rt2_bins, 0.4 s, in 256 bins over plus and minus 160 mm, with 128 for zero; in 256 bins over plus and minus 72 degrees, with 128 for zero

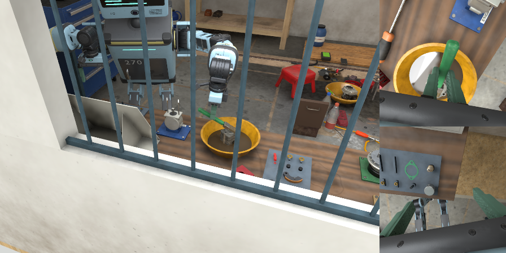R 392 -180 166, 0 0 -100, 0 -100 0, 110. L 671 355 146, -1 -9 -100, -99 16 0, 16. Base. Camera 1686 266 846, -80 0 -60, 0 100 -1

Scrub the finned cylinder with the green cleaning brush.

0 128 128 128 128 128 128 0 129 128 128 128 128 128 255 128 128 128
